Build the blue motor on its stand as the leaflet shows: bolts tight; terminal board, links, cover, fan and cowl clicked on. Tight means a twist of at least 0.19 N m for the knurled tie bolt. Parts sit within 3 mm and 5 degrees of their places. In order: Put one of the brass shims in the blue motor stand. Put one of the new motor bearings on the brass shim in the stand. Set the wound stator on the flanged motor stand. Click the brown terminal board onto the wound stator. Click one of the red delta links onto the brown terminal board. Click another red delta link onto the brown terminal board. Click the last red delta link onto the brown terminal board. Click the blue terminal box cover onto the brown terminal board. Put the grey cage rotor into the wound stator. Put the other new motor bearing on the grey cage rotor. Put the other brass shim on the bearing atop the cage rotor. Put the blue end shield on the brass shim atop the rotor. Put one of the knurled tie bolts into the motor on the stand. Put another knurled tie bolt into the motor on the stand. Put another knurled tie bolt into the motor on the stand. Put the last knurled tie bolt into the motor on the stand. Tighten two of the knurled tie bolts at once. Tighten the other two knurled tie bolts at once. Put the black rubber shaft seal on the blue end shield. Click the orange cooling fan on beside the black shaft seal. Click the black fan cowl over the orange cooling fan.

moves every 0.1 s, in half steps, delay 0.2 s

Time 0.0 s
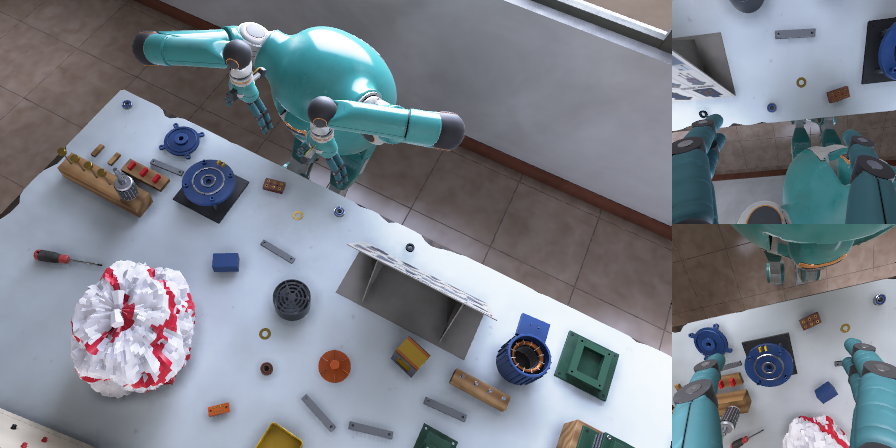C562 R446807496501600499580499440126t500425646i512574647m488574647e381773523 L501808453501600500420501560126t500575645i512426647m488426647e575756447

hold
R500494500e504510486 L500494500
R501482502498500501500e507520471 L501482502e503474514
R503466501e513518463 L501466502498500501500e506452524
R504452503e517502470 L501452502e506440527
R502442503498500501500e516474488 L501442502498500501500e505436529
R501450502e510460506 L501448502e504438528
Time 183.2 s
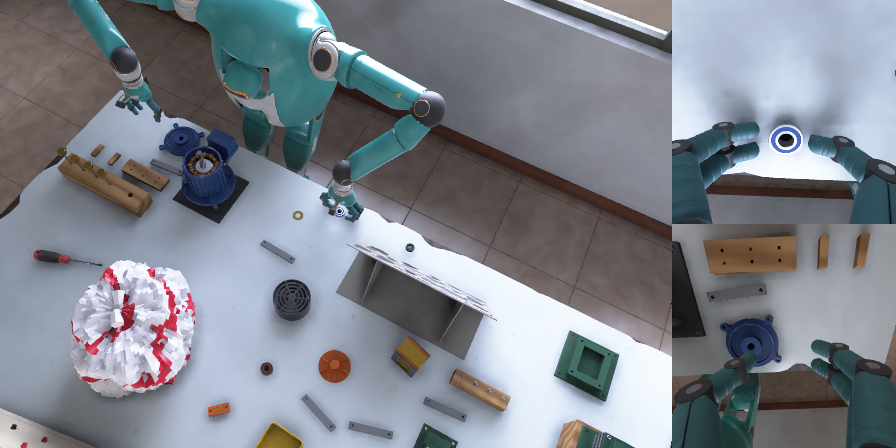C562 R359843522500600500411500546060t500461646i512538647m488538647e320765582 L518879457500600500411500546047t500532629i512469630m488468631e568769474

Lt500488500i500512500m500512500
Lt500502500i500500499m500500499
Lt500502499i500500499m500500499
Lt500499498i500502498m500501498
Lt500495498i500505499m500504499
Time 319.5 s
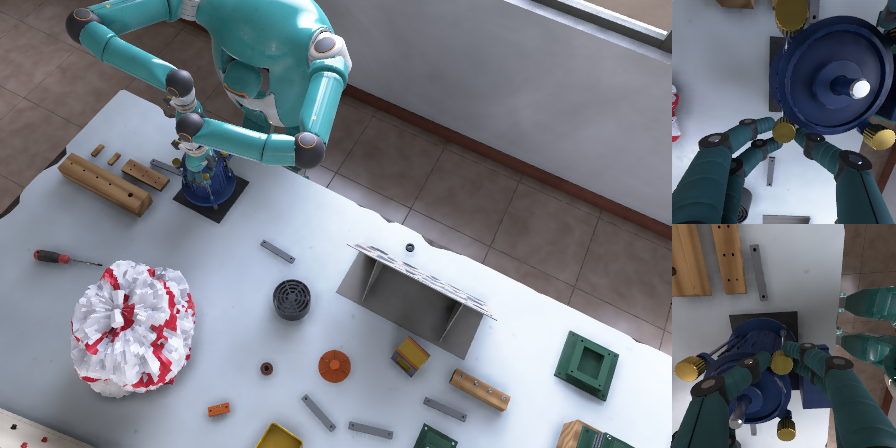C562 R405830491499600500547500588014t500479645i512505646m488515646e341760526 L418831456501600500547500589012t500517644i512483646m488493646e491776444

Ri500488493m500476488 Lt500469482i500527487
R504498503501506497500t500529483i500492495m500473486 L498498501500506500500t500466479i500531484m500511494
R504498503499518498500t500532481i500492495m500469484 L497498499500516500500i500532483m500506497
R504498503500526500500 L497498499500524500500t500466478i500534482m500506498
R504498503500528500500t500533481i500491495m500468484 L497498499500528500500m500505498
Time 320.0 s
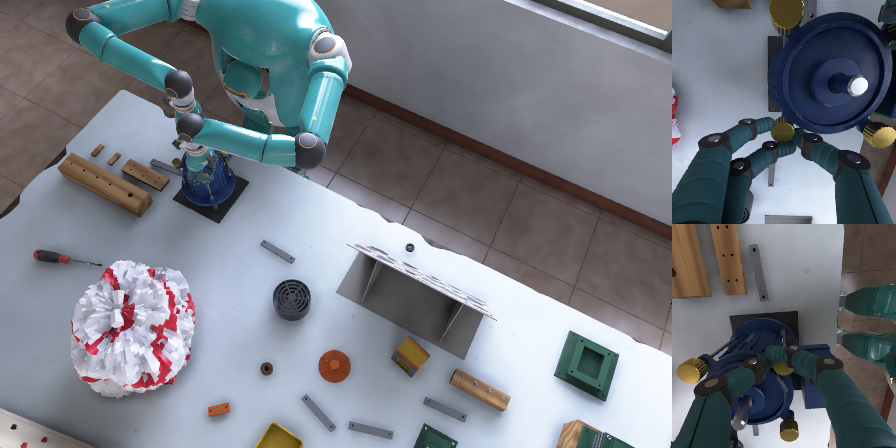C562 R404830491499600501550500586003t500482644i512490637m488516646e340761527 L418831456501600500550500587004t500515644i512482646m488506640e491776444

R502498504500530500500t500533480m500468483e503488501 L496498500500530500500
R502498504498530501500 L496498500500530500500i500536481m500503499
R502498504498524501500 L496498502501526502500
R502498504500518500500 L496498502501520502500i500537480m500501500
R500500500500498500500 L500500500500498500500
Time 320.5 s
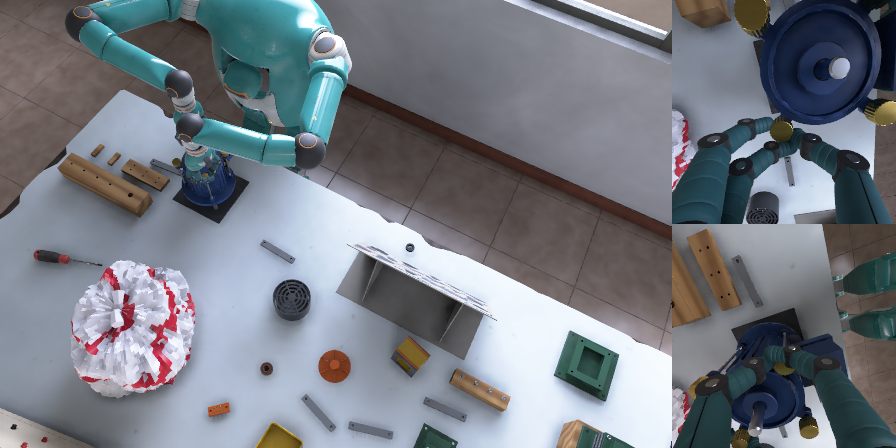C562 R404830491499600500571501571002t500483643i512488637m488516646e341759527 L418831456501600500570499572002t500514643i512481646m488508640e491776444

Rt500532481i500491494m500466482 Li500538479m500500501
Lt500469480i500536481m500513490
hold
L498500501
hold
R500500500500510500500
R500500500500520500500
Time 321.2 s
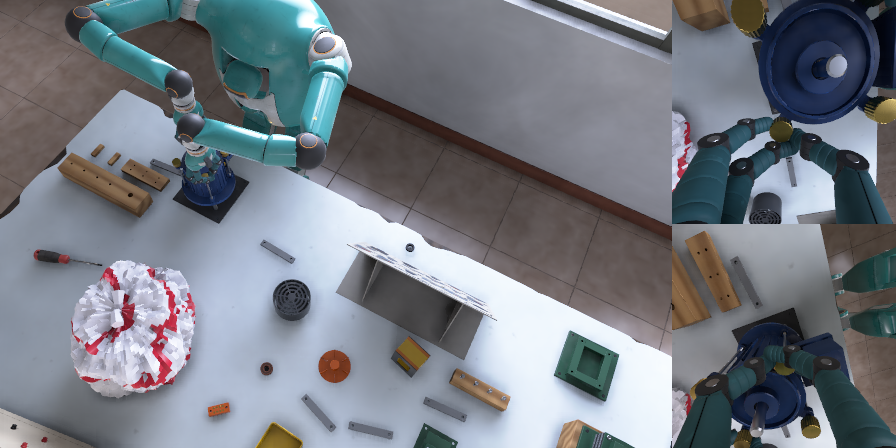C562 R404830491499600500571500571001t500484643i512488637m488516646e341759527 L418831456501600500570500572001t500513643i512481646m488509639e492776444

R500500500498526501500
R500500500498526501500
R498500501500520500500
R498500501501514502500
R498500501499512503500t500531483m500464481
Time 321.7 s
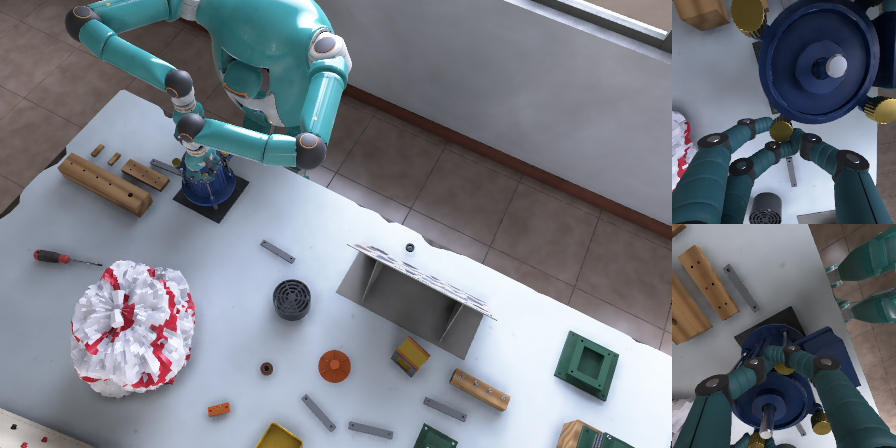C562 R405830491499600500581500558001t500484643i512488637m488517646e341759527 L418831456501600500570500572001t500513643i512481646m488509639e492776444

R500500500499496498500 L500500500500500500500
hold
hold
hold
Rm500463479
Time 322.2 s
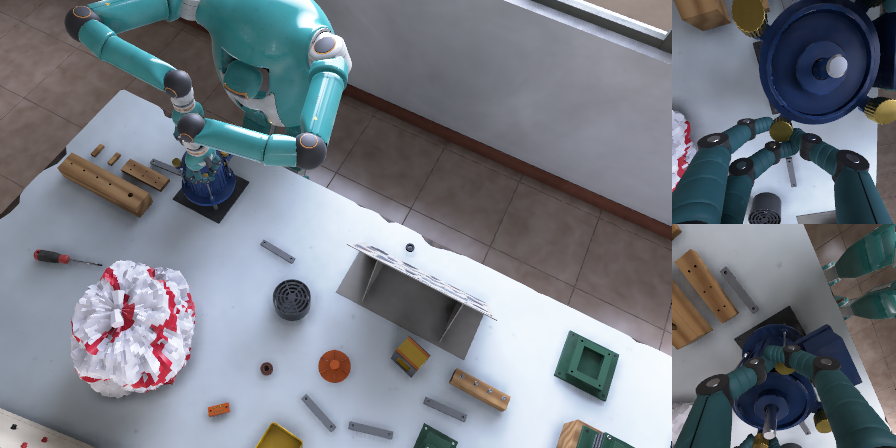C562 R404830491500600500582499557001t500484643i512488638m488517647e340759527 L418831456500600500569500572001t500513643i512481646m488509639e492776444

Rt500518492i500495497m500478491 Lt500482491i500522491m500506496
R500500500t500502500i500499500m500498500 Lt500498500i500502500m500501500
R500498500t500499500i500501500m500501500 L500498500t500501500i500499500m500499500
Rt500498500i500503500m500502500 Lt500502500i500498500m500497500
Rt500497499i500504500m500503499 L498498501t500503500i500497500m500496500
R500498500t500494500i500513503m500506499 Lt500506500i500495499m500487502
Rt500495501i500526507 Lt500506501i500495500m500472506
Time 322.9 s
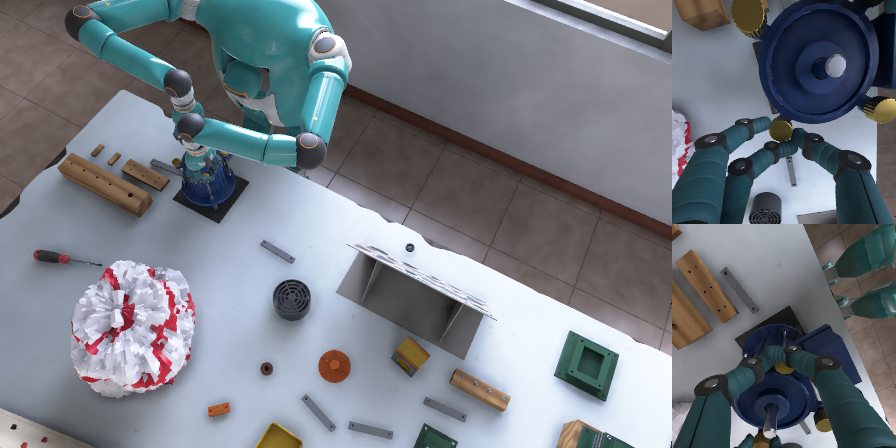C562 R404830491500600500583500556006t500482644i512489638m488520647e340759527 L419831456501600500570500572006t500516644i512478647m488508639e492776444

Rt500497501i500529508m500502500 Li500498500m500465508
Rt500499501i500534508m500499500 Lt500503501i500502500m500462508
R504498498t500499501i500537508m500499500 L497498499t500503501i500502500m500465505
R502486499i500523504 L502484499i500502500m500490502
R497474499500490500500t500499501i500503501 L504472500501490502500m500505500
